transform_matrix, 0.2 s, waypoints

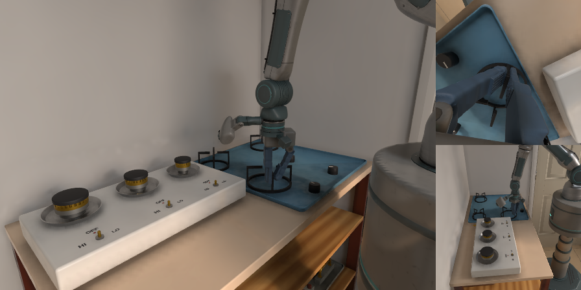R 465 26 55, 1 0 -100, 56 83 0, 5. Base. Camera -96 563 387, 81 -51 -28, -54 -84 -3
matrix: -0.830 0.557 0.005 0.465 0.557 0.830 -0.002 0.026 -0.005 0.001 -1.000 0.055; gripper: 0.005
base: 0.000 0.000 0.000

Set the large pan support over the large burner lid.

matrix: -0.831 0.556 0.009 0.476 0.556 0.831 -0.002 0.073 -0.008 0.003 -1.000 0.126; gripper: 0.002
base: 0.000 0.001 0.000
